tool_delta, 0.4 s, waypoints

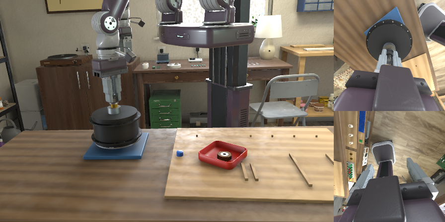R -196 165 1293, 0 100 0, -45 0 89, 94. L -179 239 858, -1 100 1, 73 0 69, 18. Base. Camera 412, -1 32 95, 100 4 0

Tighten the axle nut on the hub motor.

R500500500500500500500 L499501500499500591512 B500500500
